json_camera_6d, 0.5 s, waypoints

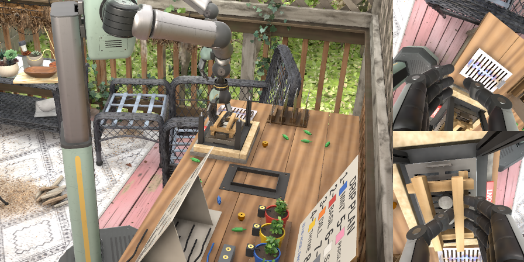R 100 -52 2216, -2 88 47, -96 -15 25, 11, tips 0 -14 144, 23 15 146, 0 14 146, -23 13 146. L 63 -271 2458, 0 89 46, 98 -8 17, 15, tips 0 17 145, 23 -16 147, 0 -16 147, -23 -16 147. Base. Camera 1113, 2 -88 -47
{"right": {"position": [0.100, -0.052, 2.216], "rotation": [-0.288, 0.450, -0.846, -0.958, -0.149, 0.247], "gripper": 0.011, "thumb": [0.000, -0.014, 0.144], "index": [0.023, 0.015, 0.146], "middle": [0.000, 0.014, 0.146], "ring": [-0.023, 0.013, 0.146]}, "left": {"position": [0.063, -0.271, 2.458], "rotation": [-0.185, -0.458, 0.870, 0.983, -0.083, 0.166], "gripper": 0.015, "thumb": [0.000, 0.017, 0.145], "index": [0.023, -0.016, 0.147], "middle": [0.000, -0.016, 0.147], "ring": [-0.023, -0.016, 0.147]}, "base": [0.000, 0.000, 0.000]}

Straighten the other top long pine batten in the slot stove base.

{"right": {"position": [0.101, -0.052, 2.212], "rotation": [-0.248, 0.453, -0.856, -0.969, -0.130, 0.211], "gripper": 0.000, "thumb": [0.000, -0.005, 0.140], "index": [0.023, 0.009, 0.144], "middle": [0.000, 0.008, 0.144], "ring": [-0.023, 0.006, 0.144]}, "left": {"position": [0.063, -0.271, 2.459], "rotation": [-0.185, -0.457, 0.870, 0.983, -0.082, 0.166], "gripper": 0.016, "thumb": [0.000, 0.018, 0.145], "index": [0.023, -0.017, 0.146], "middle": [0.000, -0.016, 0.146], "ring": [-0.023, -0.016, 0.146]}, "base": [0.000, 0.000, 0.000]}
